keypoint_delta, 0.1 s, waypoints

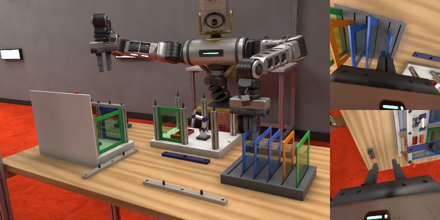R -280 162 1499, 0 100 0, -56 0 -83, 39. L 239 344 981, 0 100 1, -82 -1 57, 2. Base. Camera 477, -2 24 97, 100 7 0

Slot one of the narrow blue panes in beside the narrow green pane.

R501500499499500501499500501 L493448509505501499497501503 B500500500
